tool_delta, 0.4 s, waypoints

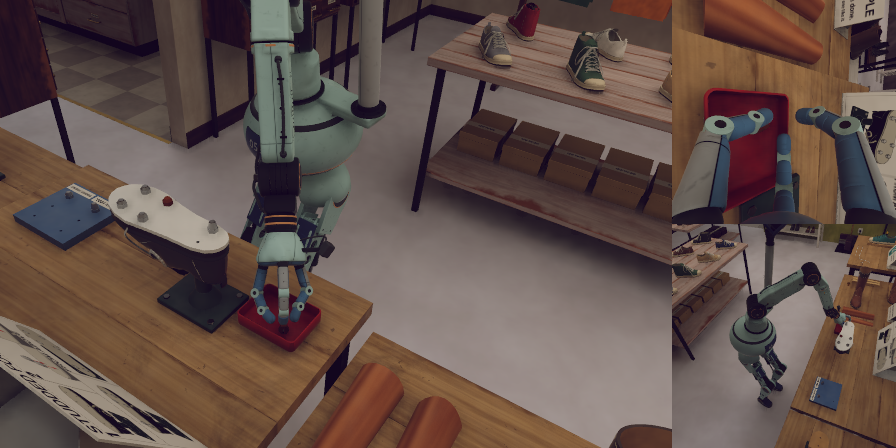R -49 727 658, 8 72 -69, -81 -36 -47, 31, tips 0 -23 146, 20 12 146, -20 12 147. Base. Camera 1561, 4 61 79, 100 -6 0

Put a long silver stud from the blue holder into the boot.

R549547384510487486501t500500500i500500500m500500500 B500500500
